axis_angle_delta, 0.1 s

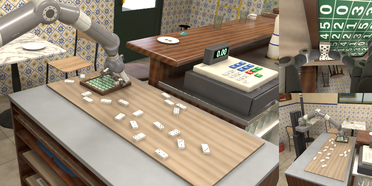R 830 160 44, 33 20 -92, -29 95 11, 17, tips 0 -24 158, 30 112 167, 0 17 160, -30 112 167. Base. Camera 80 -1200 738, 49 75 -44, 85 -52 7

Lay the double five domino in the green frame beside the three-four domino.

position: 0.1 -0.1 -0.2; gripper: 1.7; thumb: 0.0 -0.1 0.0; index: 0.0 -0.2 0.1; middle: 0.0 0.1 0.0; ring: 0.0 -0.2 0.1
base: 0.0 0.0 0.0
